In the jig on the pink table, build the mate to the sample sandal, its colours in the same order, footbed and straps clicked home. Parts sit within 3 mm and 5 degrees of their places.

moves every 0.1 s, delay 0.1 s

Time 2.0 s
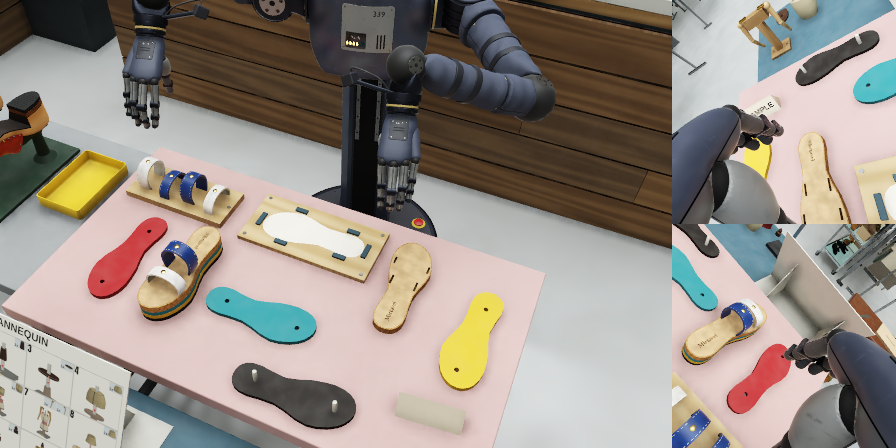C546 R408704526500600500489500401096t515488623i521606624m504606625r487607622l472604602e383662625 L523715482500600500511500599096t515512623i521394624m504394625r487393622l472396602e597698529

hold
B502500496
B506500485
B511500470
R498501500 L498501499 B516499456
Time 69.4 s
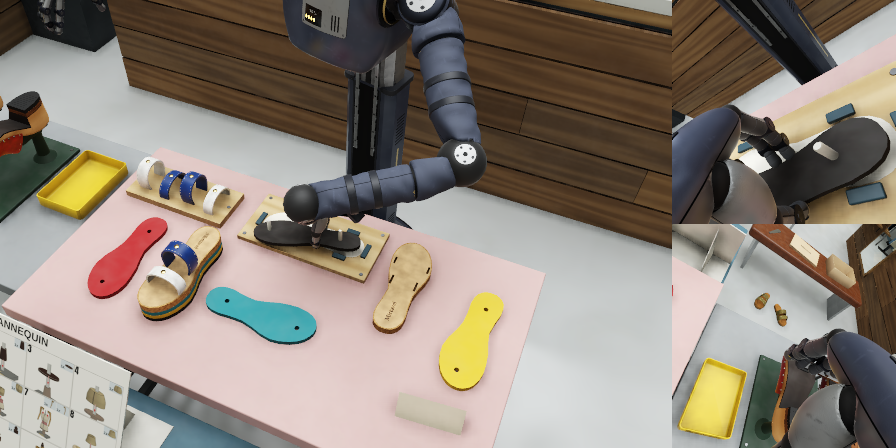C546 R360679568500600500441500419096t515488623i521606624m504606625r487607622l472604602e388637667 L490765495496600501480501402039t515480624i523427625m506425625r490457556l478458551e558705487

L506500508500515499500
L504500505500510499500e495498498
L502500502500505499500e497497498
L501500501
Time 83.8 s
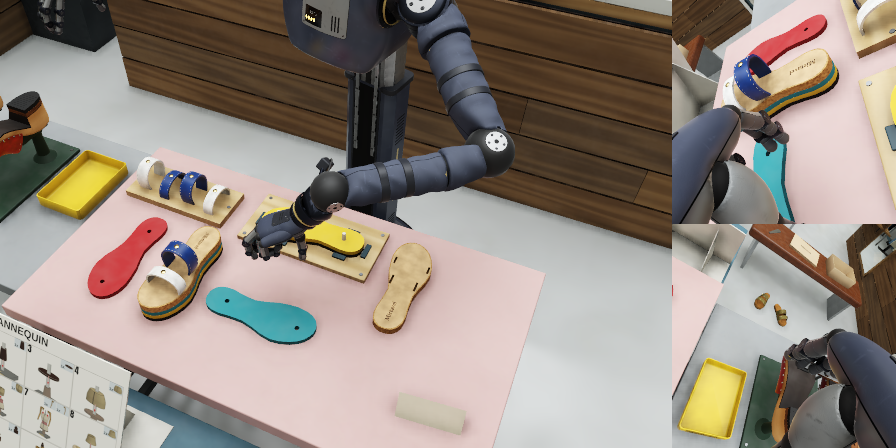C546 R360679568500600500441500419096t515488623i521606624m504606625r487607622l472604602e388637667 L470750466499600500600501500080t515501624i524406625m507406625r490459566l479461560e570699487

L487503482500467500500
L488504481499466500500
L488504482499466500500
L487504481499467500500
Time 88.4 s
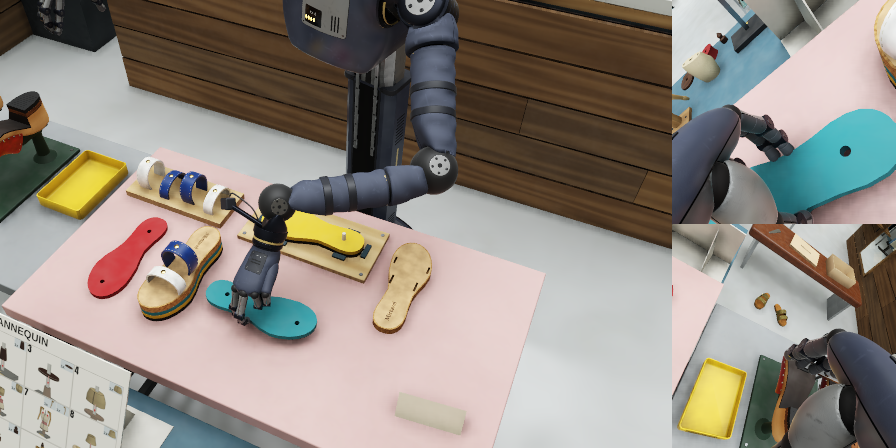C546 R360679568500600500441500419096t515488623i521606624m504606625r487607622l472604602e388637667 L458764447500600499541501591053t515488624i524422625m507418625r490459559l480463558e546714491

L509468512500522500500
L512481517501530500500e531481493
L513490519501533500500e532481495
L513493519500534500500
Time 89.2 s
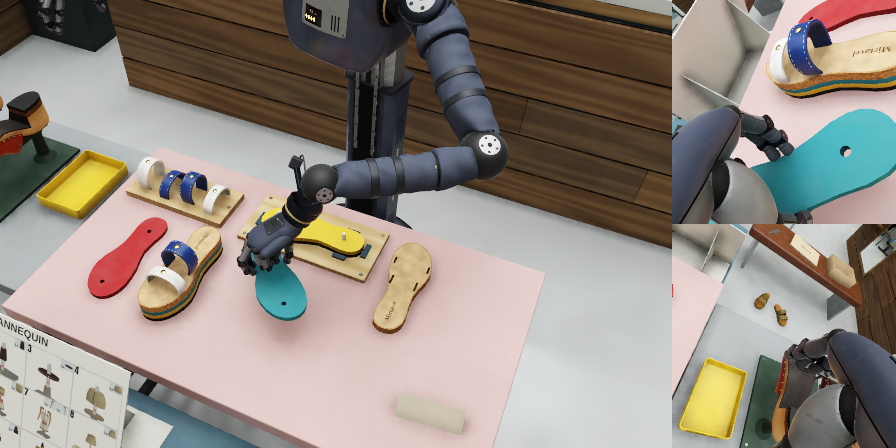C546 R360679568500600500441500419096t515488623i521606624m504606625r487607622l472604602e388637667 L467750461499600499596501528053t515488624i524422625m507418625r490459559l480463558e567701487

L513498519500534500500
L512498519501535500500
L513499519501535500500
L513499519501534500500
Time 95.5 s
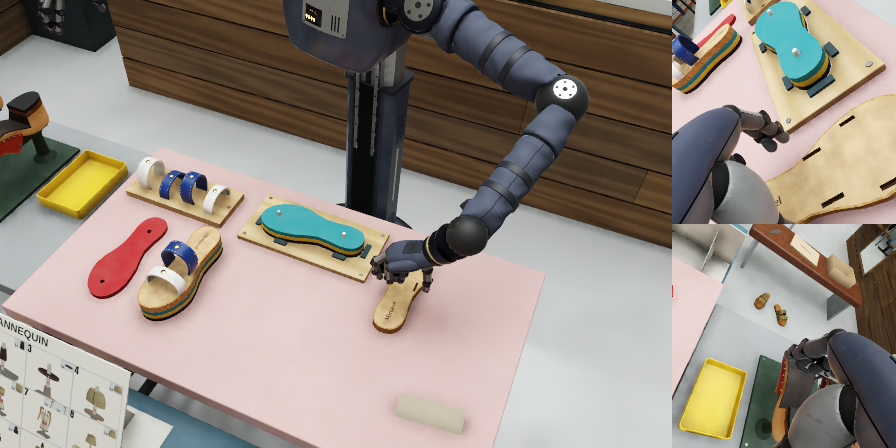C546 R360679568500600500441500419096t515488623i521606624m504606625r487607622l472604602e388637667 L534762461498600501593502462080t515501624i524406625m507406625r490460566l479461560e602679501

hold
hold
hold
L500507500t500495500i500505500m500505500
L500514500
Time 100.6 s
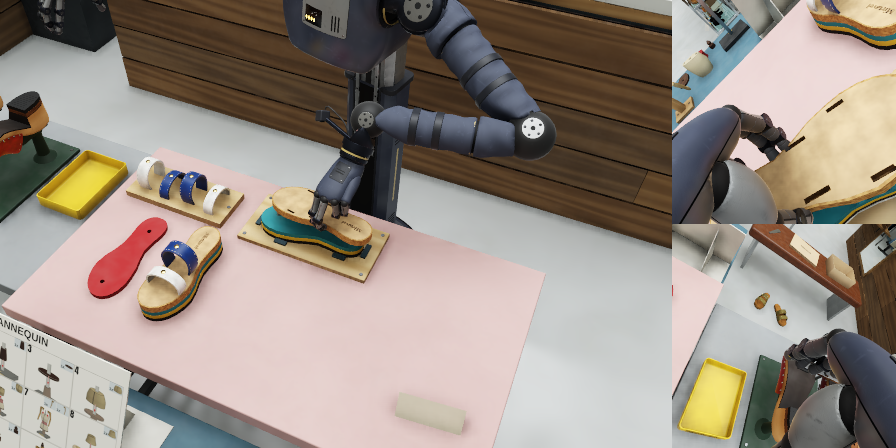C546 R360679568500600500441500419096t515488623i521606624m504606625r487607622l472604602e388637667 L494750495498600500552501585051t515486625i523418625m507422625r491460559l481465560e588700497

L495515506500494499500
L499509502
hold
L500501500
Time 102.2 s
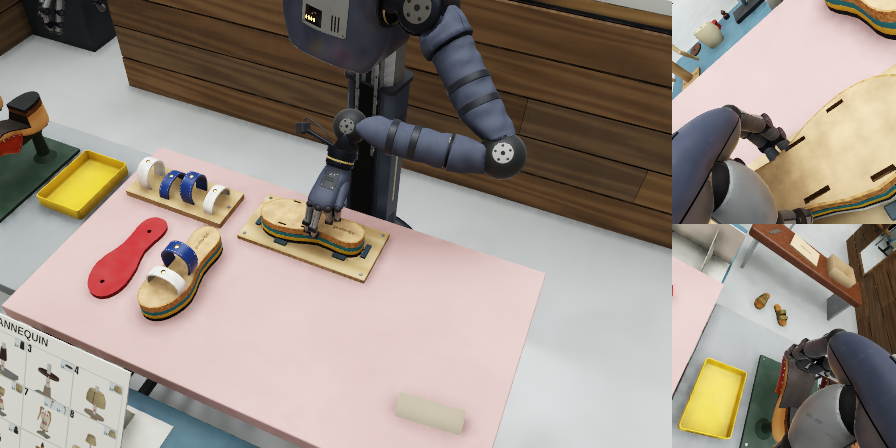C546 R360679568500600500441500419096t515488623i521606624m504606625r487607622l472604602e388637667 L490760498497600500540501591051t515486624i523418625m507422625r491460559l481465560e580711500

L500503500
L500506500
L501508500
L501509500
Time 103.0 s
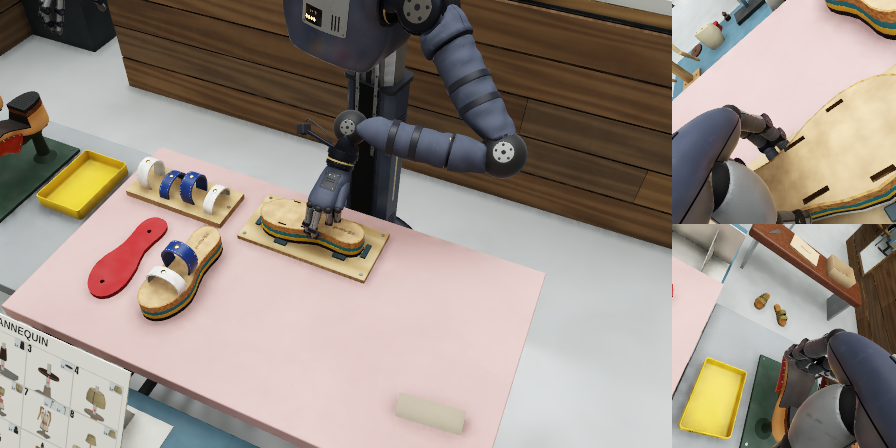C546 R360679568500600500441500419096t515488623i521606624m504606625r487607622l472604602e388637667 L490760498496600499540502592051t514487624i523418625m507423624r491460559l481465560e581712500

hold
L501511500
L501512500
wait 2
L501507501t505459488i499521496m499520494l500500501e499499499
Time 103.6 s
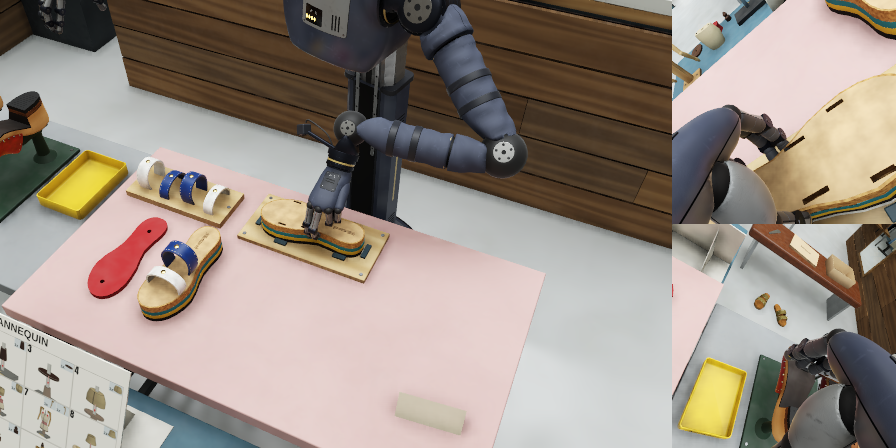C546 R361679568500600500441500419096t515488623i521606624m504606625r487607622l472604602e388637667 L490761498496600499540502592051t514487624i523419625m507423624r491460559l481465560e581712500

L501503501t501485499i500507500m500507499l500500501
Lt500501500i500499500m500499500l501500500
L500502501t500502500i500498500m500498500l501500500
L501494501t500502499i500497500m500497500
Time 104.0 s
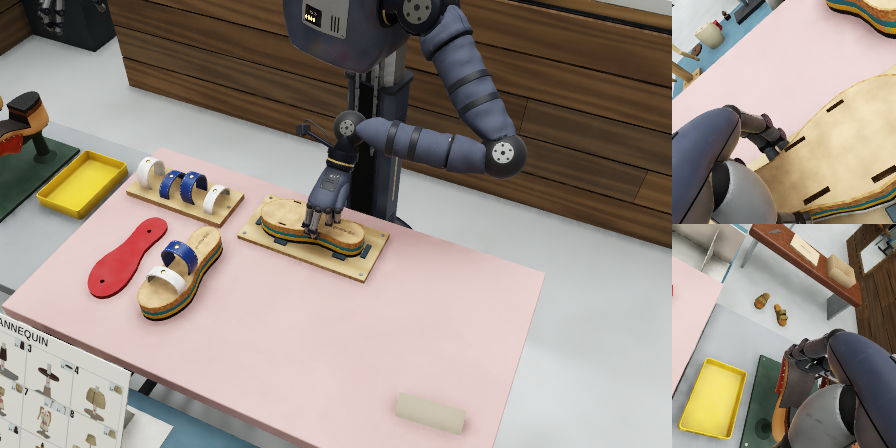C546 R360679568500600500441500419096t515488623i521606624m504606625r487607622l472604602e388637667 L490761498497600499540502592054t514489624i523418625m508422624r491460559l481465560e580711500

L497484502t500503499i500496500m500497500
L482479508t501511500i500488500m499488501r500500502l500499500
L464479515t501516500i500481500m499480501l499498501
L452486519500500499500t501517500i500486500m499479501r499499504l499498502e436526497
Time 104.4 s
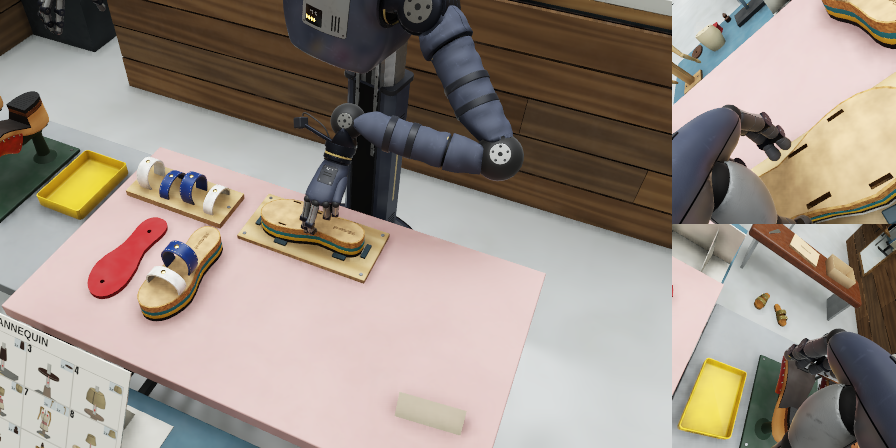C546 R361678568500600500441500419096t515488623i521606624m504606625r487607622l472604602e388637667 L487755500497600500540501591065t514494624i523411626m507416625r491460559l481465560e576713499

L446493521500500498500i500492499m500489500r499500504l500499500e429523500
L444496522t501504500i500499500r500500504l500499500e429519506
L445498523r500500502l500499500e433514511
L446501523500500499500t500499500r500500502l500499500e437509515
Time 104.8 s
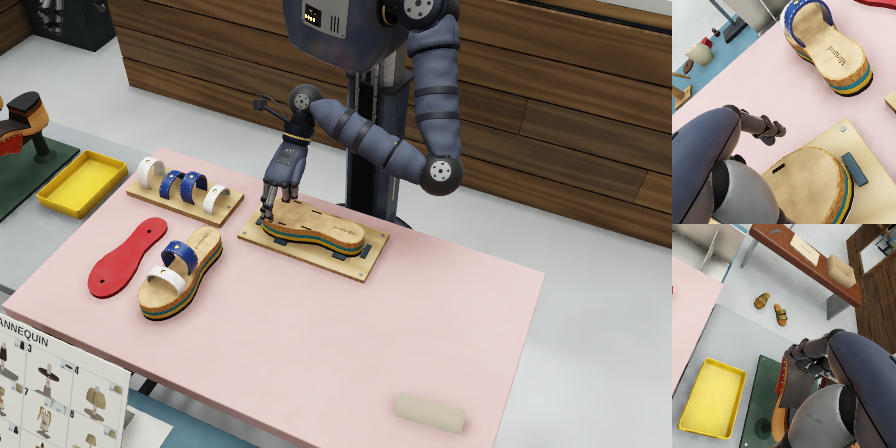C546 R360679568500600500441500419096t515488623i521606624m504606625r487607622l472604602e388637667 L465751508499600500540500592096t515511623i523396625m507397626r490460564l479463561e547723498

L446503523e441505518
L446506522l500499499e445501520
L449510520500500500500m499499500
L463517516
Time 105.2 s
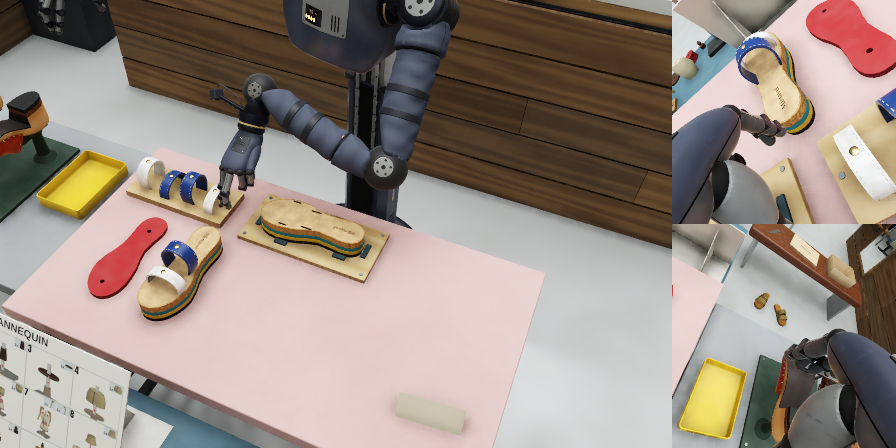C546 R360679568500600500441500419096t515488623i521606624m504606625r487607622l472604602e388637667 L441753518500600500540499592096t515509624i523396625m507397625r490460566l479462561e521725506

L478523510l500499499
L491523503
L499517500
L501509499
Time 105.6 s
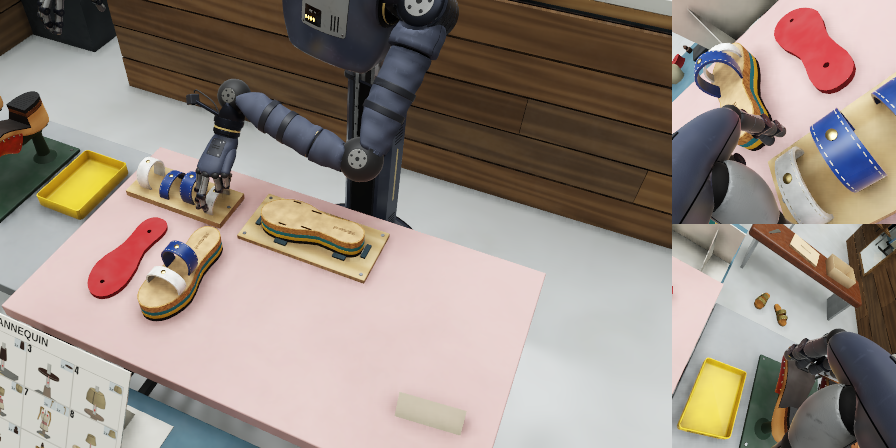C546 R360679568500600500441500419096t515488623i521606624m504606625r487607622l472604602e388637667 L429761522501600501540499592096t515510624i523396625m506396626r490460566l478461560e512727512

hold
hold
hold
L501504500499499500500t500493501i500505501m500504500
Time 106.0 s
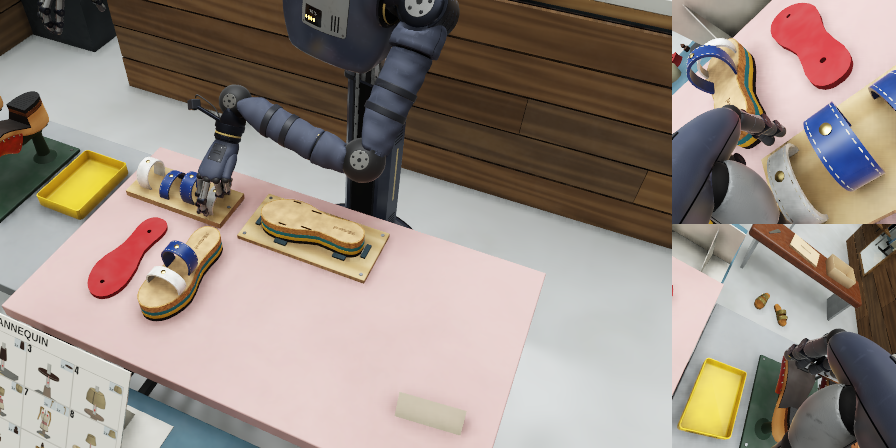C546 R360679568500600500441500419096t515488623i521606624m504606625r487607622l472604602e388637667 L429763522500600501540499592096t515510624i523396625m506396626r490460566l478461560e513727513

L501507500498499500500t500492501
L500506500i501505500m500504500
L500504500t500495500i501503500m500505500
Lt500496500i500503500
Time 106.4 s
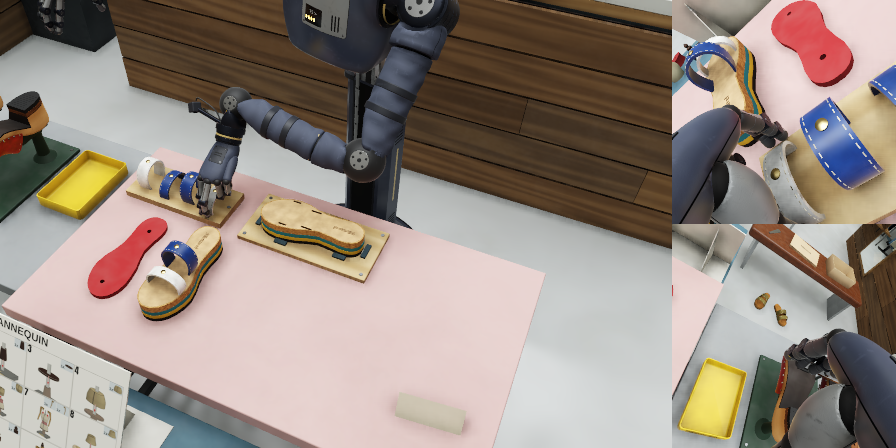C546 R360679568500600500441500419096t515488623i521606624m504606625r487607622l472604602e388637667 L429765522500600499539501592086t515502625i523402626m506400625r490460566l478461560e513728513

Lt500496500i500503500m500505500
Lt500495500i500503500m500505500
Li500503500m500505500
Lt500501500i500500499m501500500
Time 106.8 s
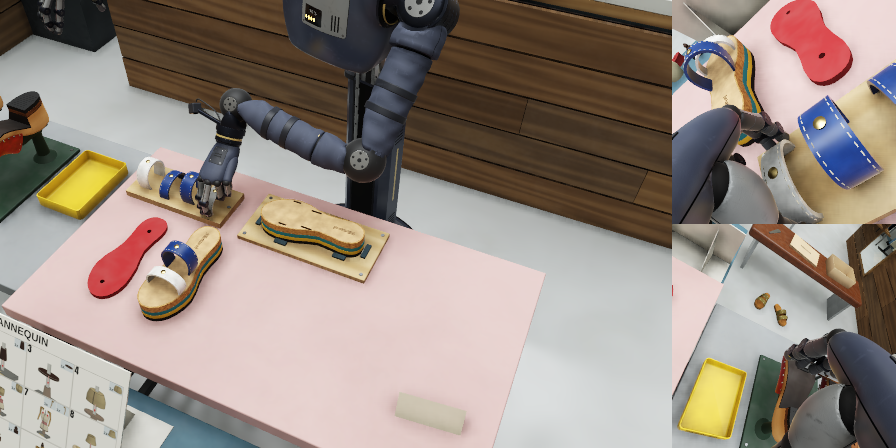C546 R360679568500600500441500419096t515488623i521606624m504606625r487607622l472604602e388637667 L429766522500600499539501592077t515498624i524406626m506406625r490460566l478461560e513728513

Lt501481500i499508501m500509500r500500499l500500499
Lt502460495i499518501m500519498r500500497l501500497
Lt504445486i498527499m499527495
Lt504447486r500500497l501499497
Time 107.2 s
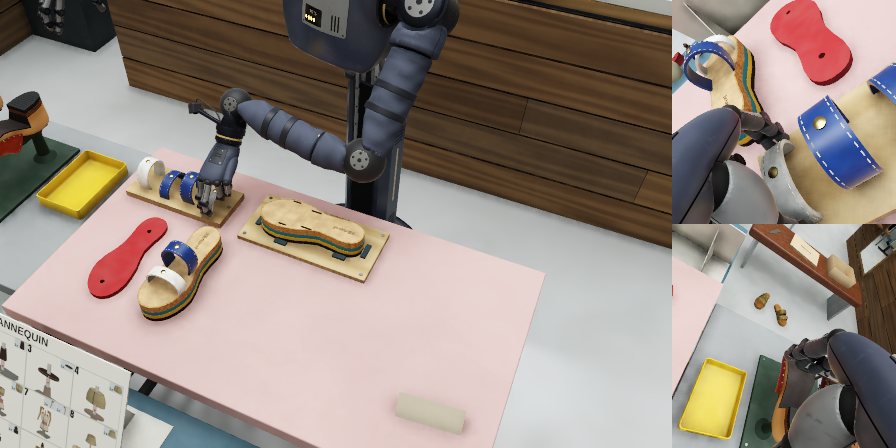C546 R360679568500600500441500419096t515488623i521606624m504606625r487607622l472604602e388637667 L429766522500600499539501592073t515495625i524407626m506407626r490460565l478461558e513728513

Lt504447485i498528498m500528494r500500497l501499497
hold
Lr500500497l500500498
Ll502503503
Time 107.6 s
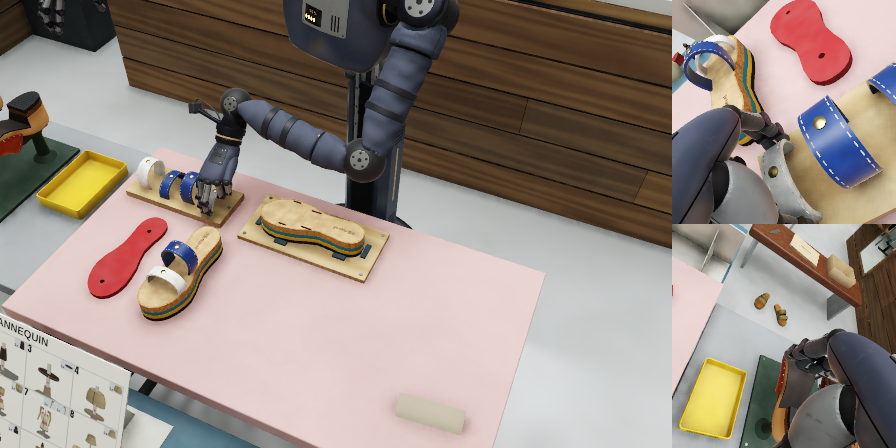C546 R360679568500600500441500419096t515488623i521606624m504606625r487607622l472604602e388637667 L429766522500600499539501592072t515495625i523408626m506407625r490460561l479460554e513728513

hold
Ll502503504
Ll502503504
hold
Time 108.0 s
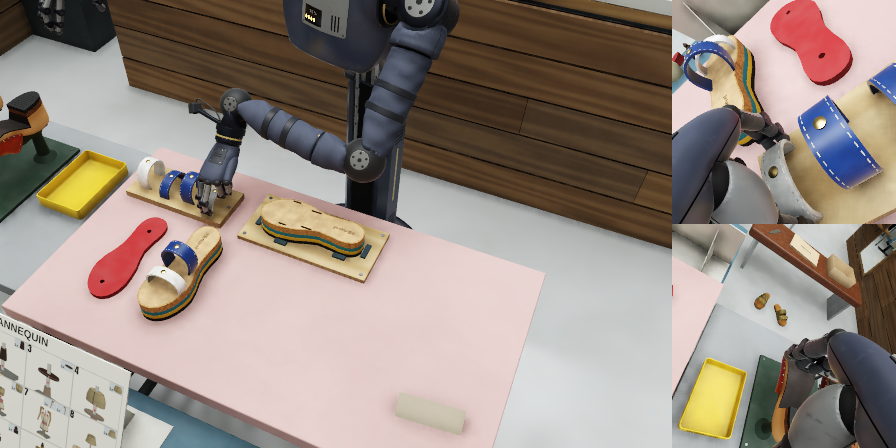C546 R360679568500600500441500419096t515488623i521606624m504606625r487607622l472604602e388637667 L429766522500600499539501592072t515495625i523408626m506408625r490460559l481464558e513728513

hold
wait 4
L500492500
L501482499e497494493
L507470497e500491488
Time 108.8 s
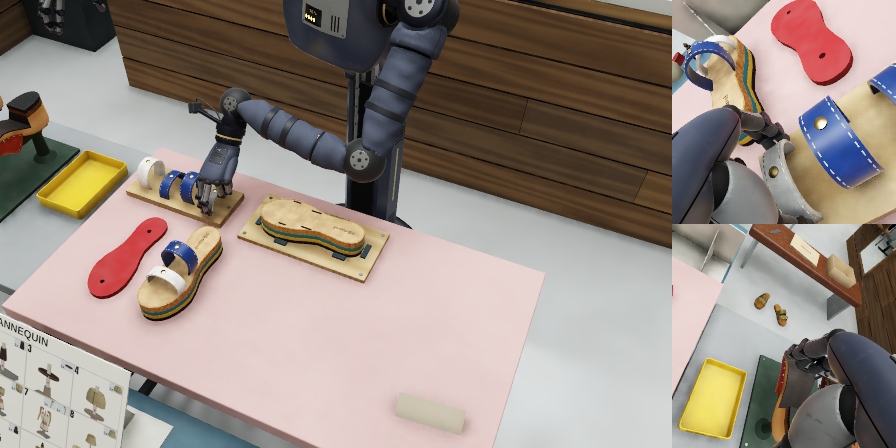C546 R360679568500600500441500419096t515488623i521606624m504606625r487607622l472604602e388637667 L429765522500600499539501592072t515495625i524408626m507408625r490460559l481466560e513728513

L516462493
L531466488
L544476483500500500500
L551485480e545497478
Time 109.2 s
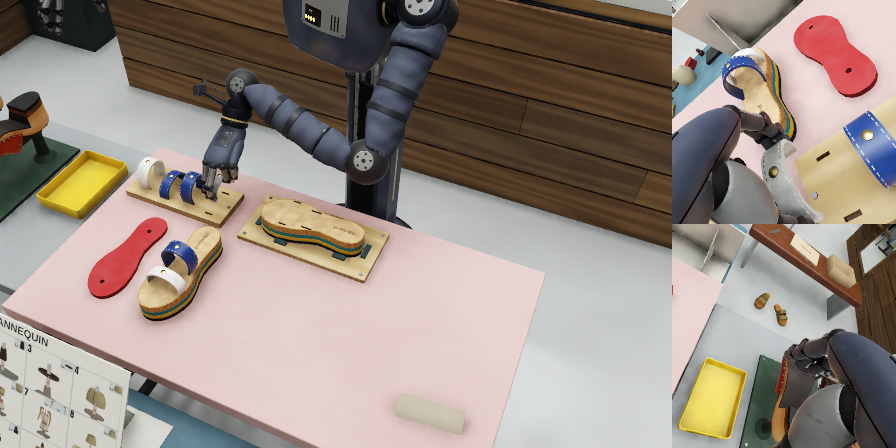C546 R360679568500600500441500419096t515488623i521606624m504606625r487607622l472604602e388637667 L437751519500600499539501592072t515495625i524408626m507407625r490460559l481466560e516725507

L553490479e550495479
L553496479e554495483
L551501480e557494488
L543506483e552493493
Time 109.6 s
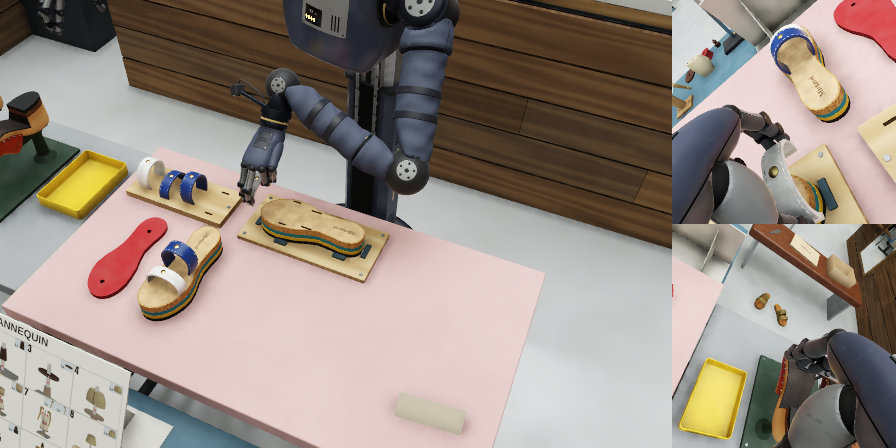C546 R360679568500600500441500419096t515488623i521606624m504606625r487607622l472604602e388637667 L459746511500600499540501592072t515495625i524408626m507407625r490460559l481466560e538723499

L532510487500499500500e542493497
L518513493
L507512498
L501508500
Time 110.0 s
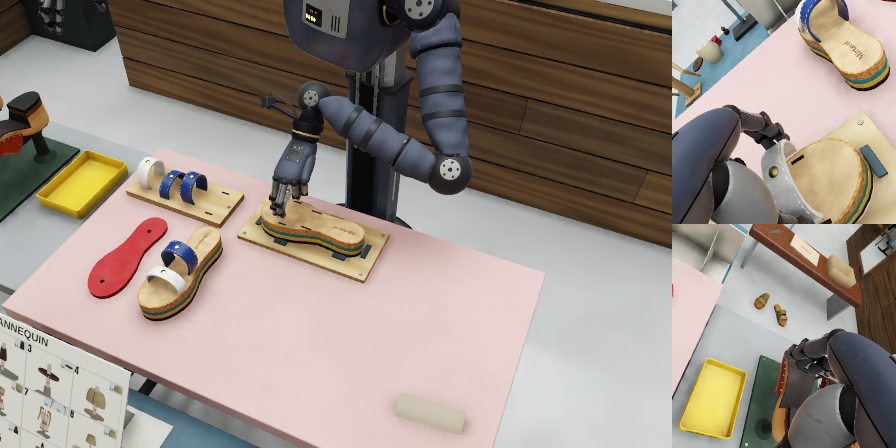C546 R361679568500600500441500419096t515488623i521606624m504606625r487607622l472604602e388637667 L473750505499600499539501592072t515495625i524408626m507407625r490460559l481466560e556721498

hold
hold
hold
L500500500
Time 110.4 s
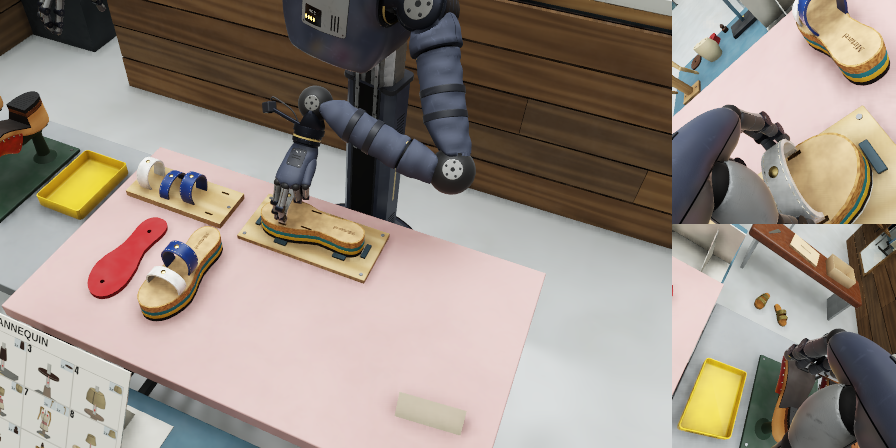C546 R360679568500600500441500419096t515488623i521606624m504606625r487607622l472604602e388637667 L474752505500600499539501592072t515495625i524408626m507407625r490460559l481466560e557721498

hold
L499502501501500500500
L500504501
L500506500
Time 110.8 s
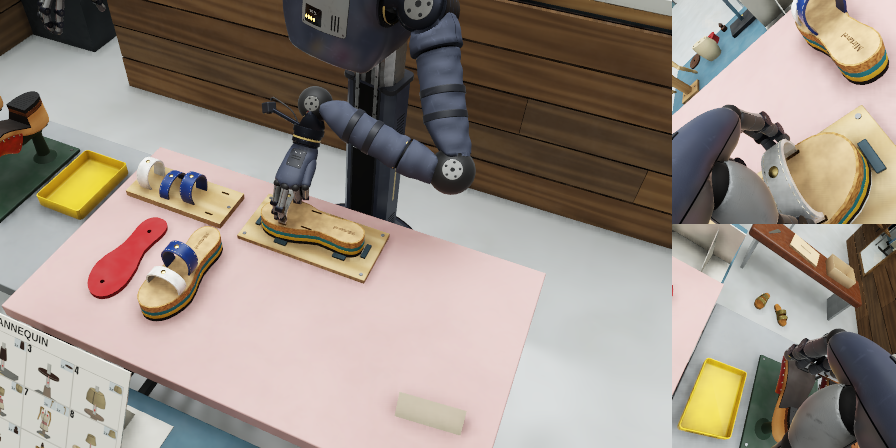C546 R360679568500600500441500419096t515488623i521606624m504606625r487607622l472604602e388637667 L473752506500600500539501592072t515495625i524408626m507407625r490460559l481466560e557721498

L500506500
L500505500
L500504500
hold
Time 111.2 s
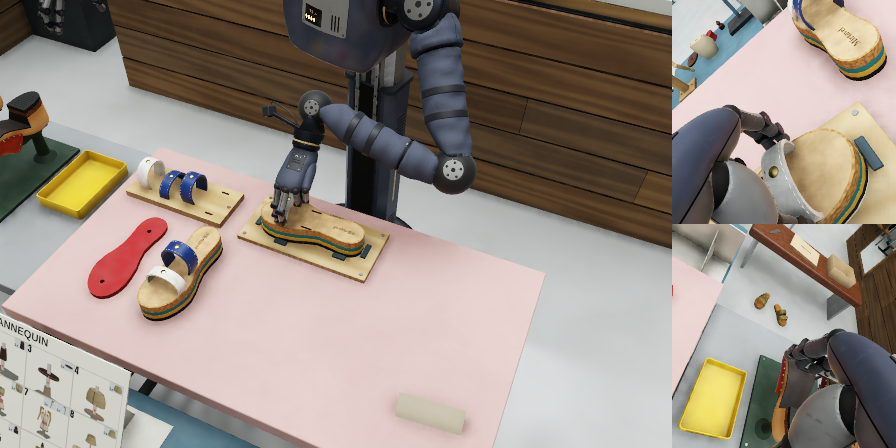C546 R360679568500600500441500419096t515488623i521606624m504606625r487607622l472604602e388637667 L473755506500600500539500592072t515495625i524408626m507407625r490460559l481466560e557722499

L501501500
hold
hold
L500503500
L500506500
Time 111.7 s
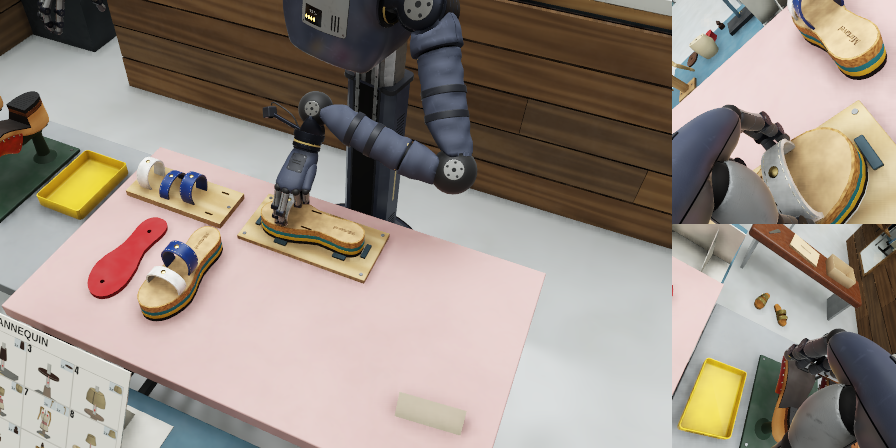C546 R360679568500600500441500419096t515488623i521606624m504606625r487607622l472604602e388637667 L474755506500600500539501592072t515495625i524408626m507407625r490460559l481466560e558722499

L500507500500500500500
L500508500
L500509500
L501509500
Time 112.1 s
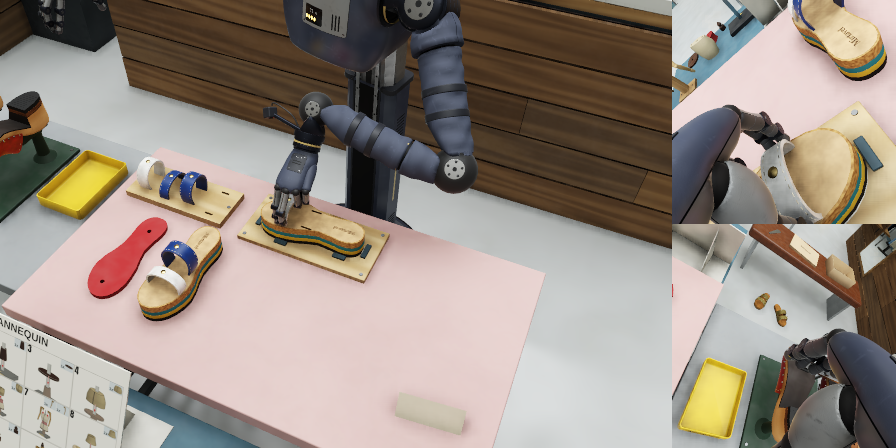C546 R361679568500600500441500419096t515488623i521606624m504606625r487607622l472604602e388637667 L473755505499600499539502592072t514495624i523408626m506408625r490460559l481466560e558722500

hold
hold
L501506500t502471497i499514500m500514498l500500501
L501503500t500501500i500501500m500501500l500499500
Lt500502500i500499500m500499500l501500500
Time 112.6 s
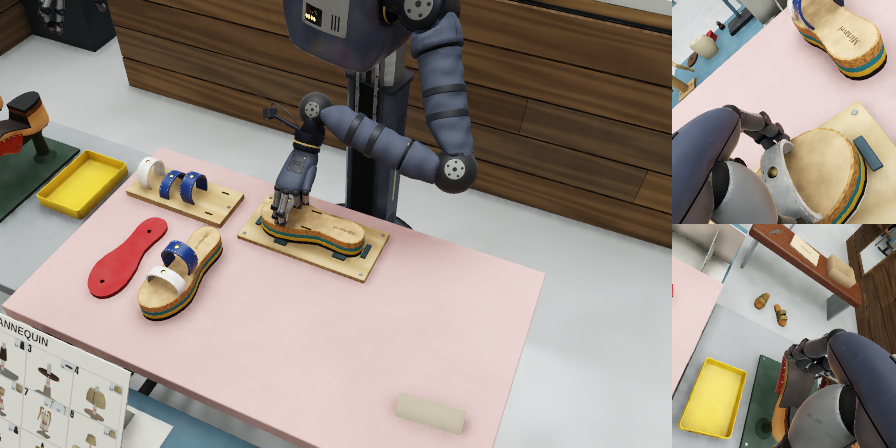C546 R360679568500600500441500419096t515488623i521606624m504606625r487607622l472604602e388637667 L473756505499600499539501592072t514495624i523408626m506408625r490460559l481466560e558722500

L501501500t500503499i500498500m500498500l501500500
L501493501t500502499i500497500m500497500
L498482502t500508499i500492500m500493500r500500502l500499500
L486472506t501513499m500488500r500500504l499497499e474497493
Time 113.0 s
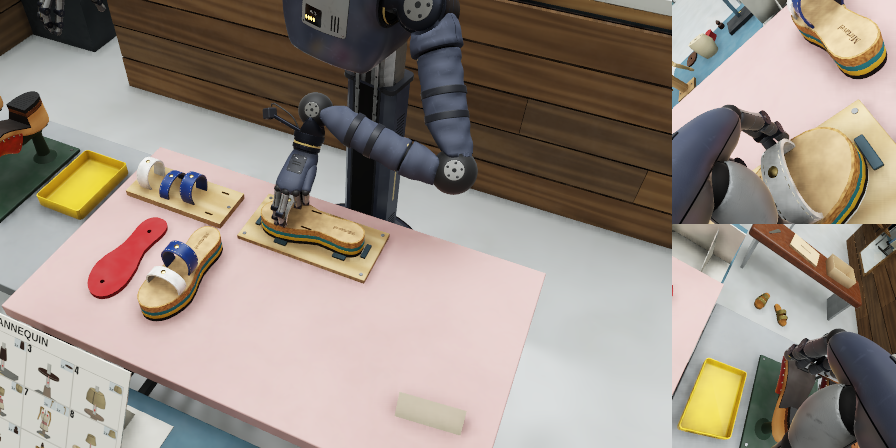C546 R360679568500600500441500419096t515488623i521606624m504606625r487607622l472604602e388637667 L474755505500600500539501592079t514499624i524405625m507405625r490460559l481466560e558722499

L473467510t501509500i500492498m500491500r500500504l499497500
L459475516t501503501i500497499m500498500r500500504l499497500
L449487520i500499500m500504500e436503508
L445496522500501499500t500498501i500503501r500500502e438500511
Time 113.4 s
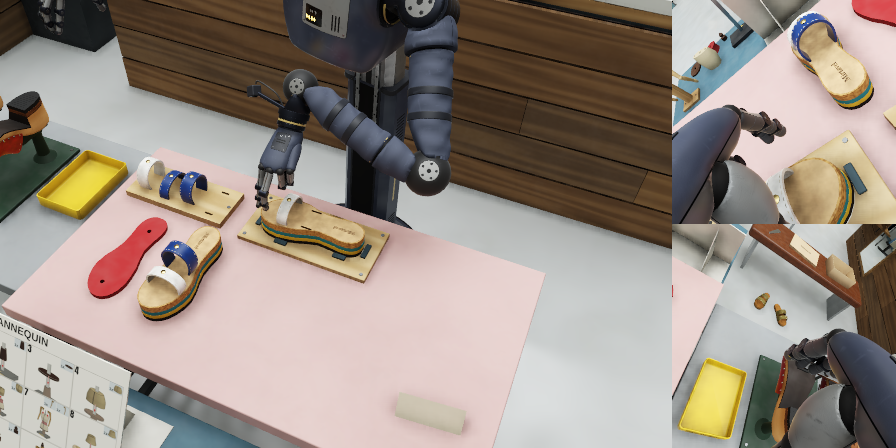C546 R360679568500600500441500419096t515488623i521606624m504606625r487607622l472604602e388637667 L463743509499600500539501592096t515510623i524396624m507395625r490460563l479463560e541722498

L446502523l500499500e443498516
L446507523r500500501e449498520
L446510522t500499500
L448516521
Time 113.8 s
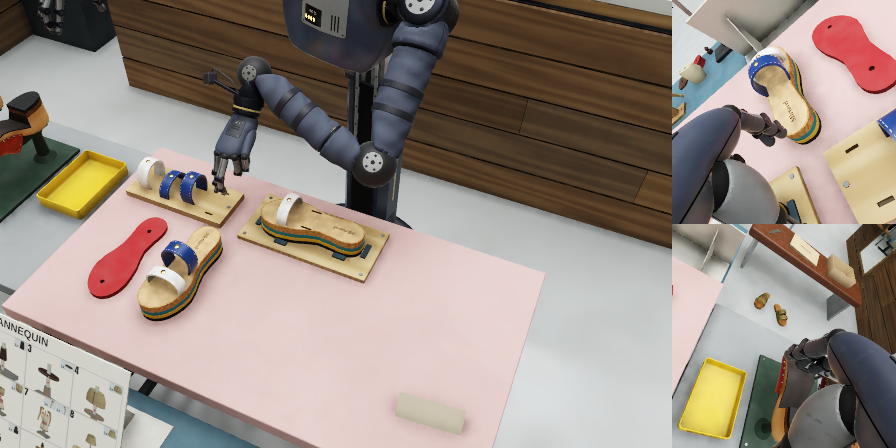C546 R360679568500600500441500419096t515488623i521606624m504606625r487607622l472604602e388637667 L439743519501600500539500592095t515509624i524399625m507398625r490460565l479461560e515722504

L452520520500501501500e464493520
L463525515e473487509
L476527509e483487502
L489524503e492490497
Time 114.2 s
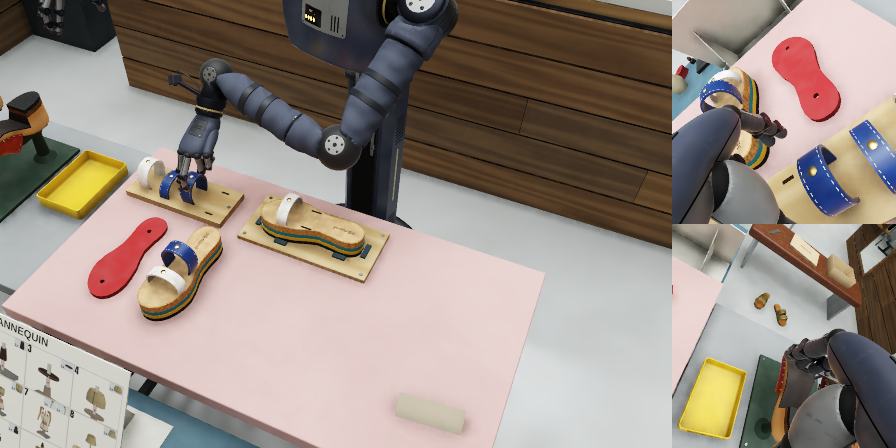C546 R360679568500600500441500419096t515488623i521606624m504606625r487607622l472604602e388637667 L418752527501600500540500592094t515508624i524399625m507398625r490460566l479461560e499718513

L498518500500500501500e497492494
L501509499
L501503500
hold
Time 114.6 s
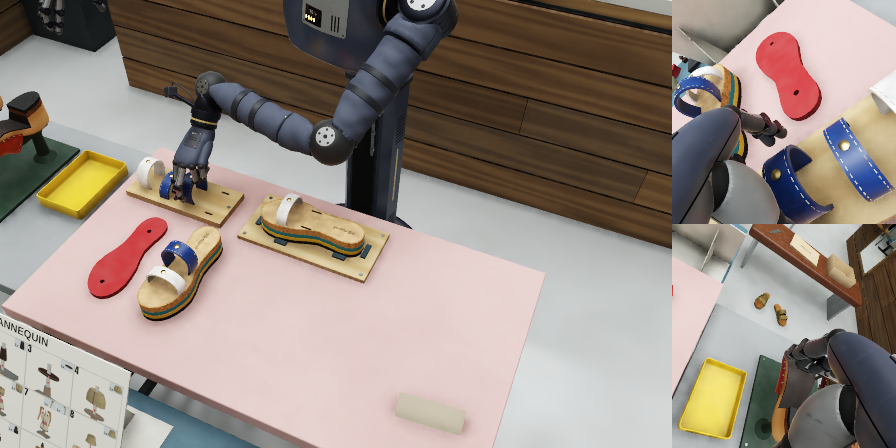C546 R360679568500600500441500419096t515488623i521606624m504606625r487607622l472604602e388637667 L416759528500600499540501592094t515508624i524399625m507398625r490460566l479461560e496715512

hold
L500503499t500495500i500504500m500505500e500498498
L500506499t500494500i500505500m500506500e499496497
L500506499t500495500i500504500m500506500e499495496
